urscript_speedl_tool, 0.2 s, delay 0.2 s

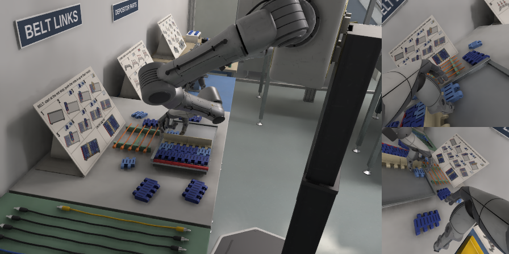R 48 614 1413, 0 100 0, -91 0 -42, 104, tips 9 -10 133, 26 112 135, 7 113 135, -11 43 71. L -38 672 1169, -19 98 4, 97 20 -13, 60, tips 12 -12 134, 25 -89 135, 7 -89 136, -11 -44 71. Base. Camera 729, 3 48 87, 100 -6 0

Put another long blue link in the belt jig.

speedl(in_tool([0.014, 0.015, 0.059, 0.00, 0.02, 0.62]), a=5) # right
rq_move(0) # right
set_thumb([0.000, 0.000, 0.000]) # right
set_index([0.000, 0.000, 0.000]) # right
set_middle([0.000, 0.000, 0.000]) # right
set_ring([0.000, 0.000, 0.000]) # right
speedl(in_tool([-0.001, -0.024, -0.111, 0.00, 0.00, 0.00]), a=5) # left
rq_move(106) # left
set_thumb([0.000, 0.000, 0.000]) # left
set_index([0.000, 0.000, 0.000]) # left
set_middle([0.000, 0.000, 0.000]) # left
set_ring([0.000, 0.000, 0.000]) # left
set_base([0.000, 0.000, 0.00])
